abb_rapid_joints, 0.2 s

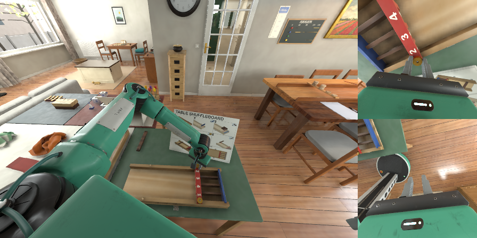R joints 62 80 -51 135 95 -102 31, 385 -358 339, 0 1 -100, 40 -92 -1, 24. L joints 90 24 -124 104 -100 58 -110, 502 94 72, -1 1 -100, 23 97 1, 25. Torso joints 740. Base. Head 26 40. Camera 132 35 740, 69 33 -65, 43 -90 0
T_ROB_R: MoveAbsJ [62.5,79.6,-50.6,135.2,95.3,-101.6,31.2], vmax, fine, tool0;
T_ROB_R: g_MoveTo 23.9;
T_ROB_L: MoveAbsJ [89.6,24.0,-123.9,103.9,-99.5,57.6,-110.5], vmax, fine, tool0;
T_ROB_L: g_MoveTo 24.7;
Set_torso [739.7];
Set_base [0.0,0.0,0.0];
Set_head [25.7,40.2];

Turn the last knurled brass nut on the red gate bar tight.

T_ROB_R: MoveAbsJ [62.6,79.5,-50.6,135.2,95.4,-101.7,31.2], vmax, fine, tool0;
T_ROB_L: MoveAbsJ [90.6,23.3,-125.1,104.1,-99.0,56.7,-123.9], vmax, fine, tool0;
T_ROB_L: g_MoveTo 0.0;
Set_torso [738.8];
Set_base [0.0,-0.1,0.0];
Set_head [25.6,40.1];
